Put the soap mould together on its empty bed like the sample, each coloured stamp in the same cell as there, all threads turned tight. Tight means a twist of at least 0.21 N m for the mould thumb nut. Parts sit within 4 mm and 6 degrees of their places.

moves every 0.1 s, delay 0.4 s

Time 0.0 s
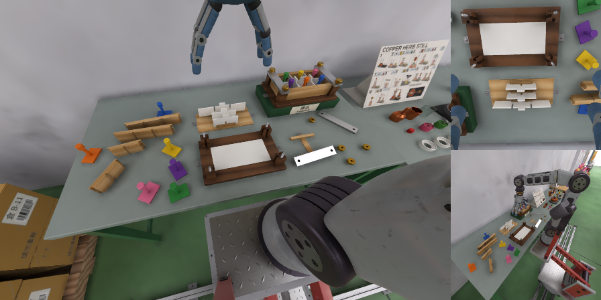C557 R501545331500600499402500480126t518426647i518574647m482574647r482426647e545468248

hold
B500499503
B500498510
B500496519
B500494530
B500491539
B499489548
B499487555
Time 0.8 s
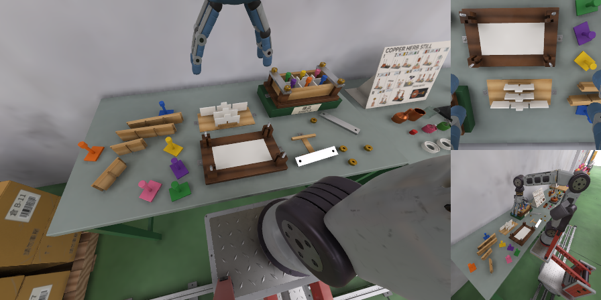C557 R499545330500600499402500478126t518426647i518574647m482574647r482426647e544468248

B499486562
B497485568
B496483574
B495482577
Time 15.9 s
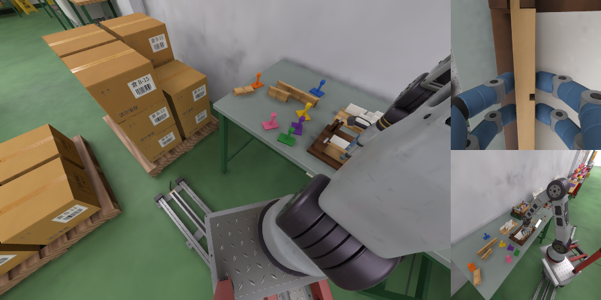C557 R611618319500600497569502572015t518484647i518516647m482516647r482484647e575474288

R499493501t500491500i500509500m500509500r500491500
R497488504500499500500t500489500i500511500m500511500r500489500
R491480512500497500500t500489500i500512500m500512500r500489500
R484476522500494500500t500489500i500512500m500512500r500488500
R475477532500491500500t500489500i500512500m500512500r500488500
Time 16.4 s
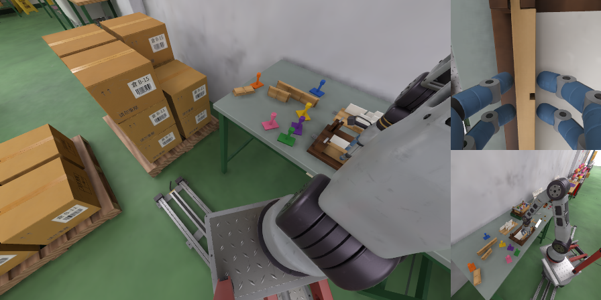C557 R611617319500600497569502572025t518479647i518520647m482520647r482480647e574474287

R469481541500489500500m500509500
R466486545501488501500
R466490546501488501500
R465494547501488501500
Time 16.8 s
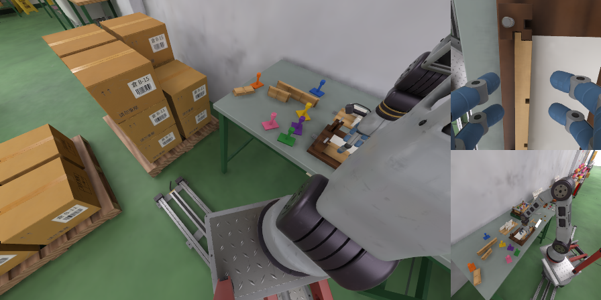C557 R606608326501600497564502577052t518466647i518533647m482533647r482467647e568471285

R464497547501488501500
R464498547501488501500
R465499547501488500500
R465501547501488500500
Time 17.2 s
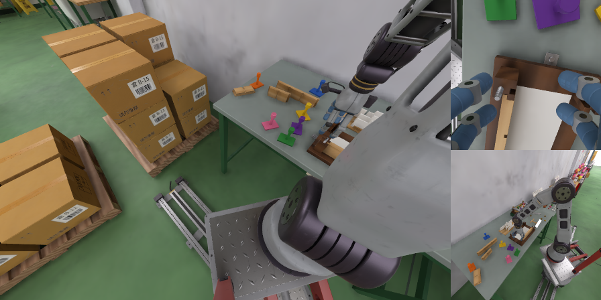C557 R592603345501600498550502587064t518460647i518540647m482540647r482460647e560471289

R464502546501488501500
R465503547501488501500
R465504547501488501500
R465506547501488501500
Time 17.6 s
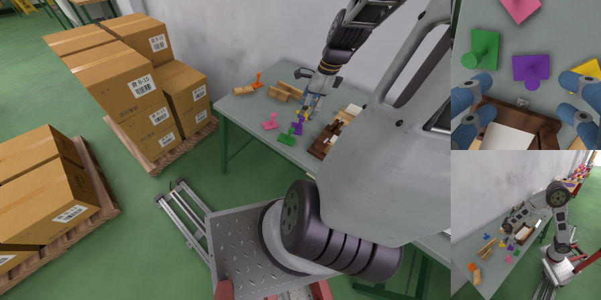C557 R576602366502600498533501594064t518460647i518540647m482540647r482460647e556474299

R465506546501488500500
R465508546501488500500
R465508546501487501500
R466510546501488501500
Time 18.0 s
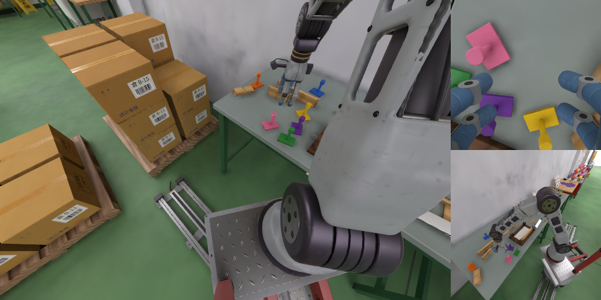C557 R561603386501600499515501599064t518460647i518540647m482540647r482460647e551480312

R466511546501488500500
R466514545500488500500
R467516543501489501500
R471519538501490501500
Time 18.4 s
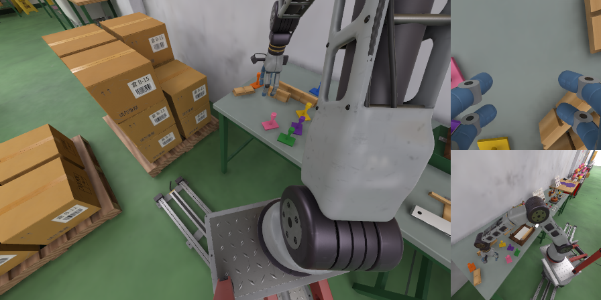C557 R544607409501600500494500600064t518460647i518540647m482540647r482460647e544492330

R477520530501492501500
R486518519501495500500
R493513509
R498507503
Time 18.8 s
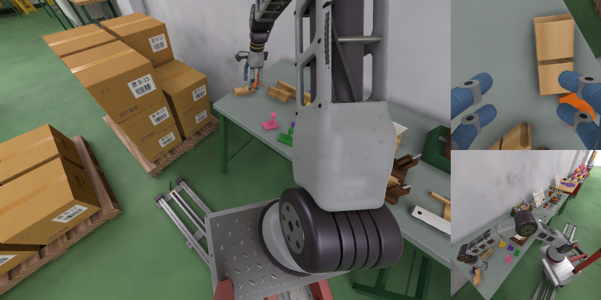C557 R531613426500600500479500598064t518460647i518540647m482540647r482460647e538504341

R500502501
hold
hold
R500504500
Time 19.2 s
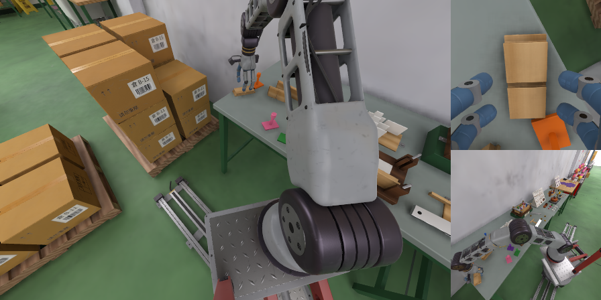C557 R525621433500600500473500596064t518460647i518540647m482540647r482460647e534515349

R500509500
R500516500
R500519500
R501517500
R501511500
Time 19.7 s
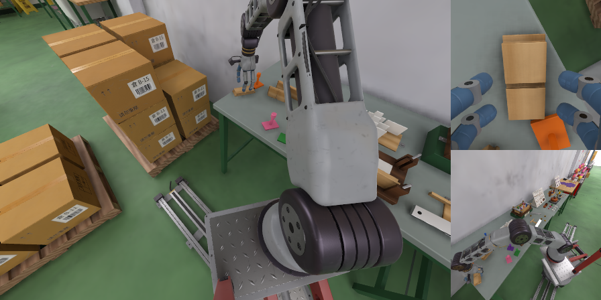C557 R525622433500600501473499596064t518460647i518540647m482540647r482460647e534515349

R500506500
hold
hold
Rr500499500
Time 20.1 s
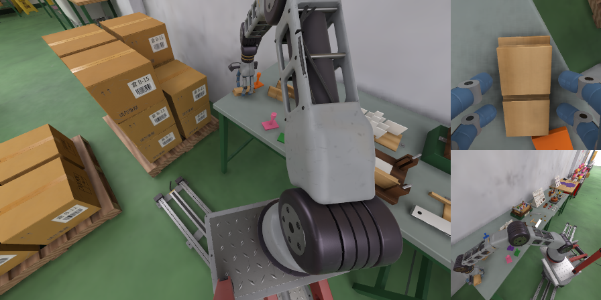C557 R526628433500600501473499596064t518460647i518540647m482540647r482460647e534519351

Rt500502500i500498500m500498500r500502500
Rt500505500i500495500m500495500r500505500
Rt500509500i500491500m500491500r500509500
Rt500511500i500489500m500489500r500512500
Rt500507500i500489500m500489500r500512500
Rt500502500i500495500m500495500r500505500
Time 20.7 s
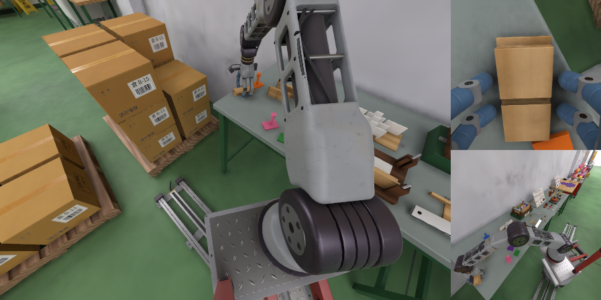C557 R526629433500600501473499596063t518461647i518539647m482540647r482460647e534519351

Rt500503499i500497499m500497499
Rt500508498i500491498m500491498r500509498
Rt500513497i500484496m500484496r500516496
Rt500514496i500482495m500482495r500518495
